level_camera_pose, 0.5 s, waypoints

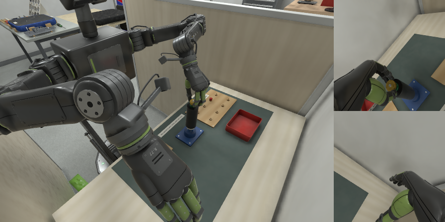R -2 335 131, 0 100 0, 77 0 -64, 96, tips 15 -12 123, 21 106 124, 4 106 125, -13 107 122, -28 104 102. L 95 428 516, 0 100 0, -51 0 86, 22, tips 15 -28 124, 23 -64 125, 6 -66 125, -10 -42 56, -22 -42 51. Base. Camera 645, -2 68 73, 100 3 0
R500584283500600500577500436096t500500500i500500500m500500500r500500500l500500500 L524607379500600500449500586022t500500500i500500500m500500500r500500500l500500500 B500500500

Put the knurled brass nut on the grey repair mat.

R499584283500600500577500436096 L531600386500600500449500586007t500490497i499505499m500505498l500499499
